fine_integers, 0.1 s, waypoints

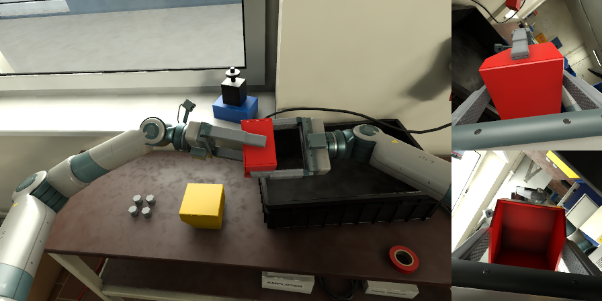R 569 -116 248, -12 99 1, -87 -10 -48, 110. L 566 -129 247, -11 -99 -13, -47 -6 88, 128. Camera 108 -147 684, 71 15 -68, 12 -99 -9
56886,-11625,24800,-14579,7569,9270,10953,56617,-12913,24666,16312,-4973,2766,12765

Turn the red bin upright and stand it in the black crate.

57125,-13286,24796,-14716,7562,9332,9961,56351,-11342,24652,16411,-4992,2796,12765
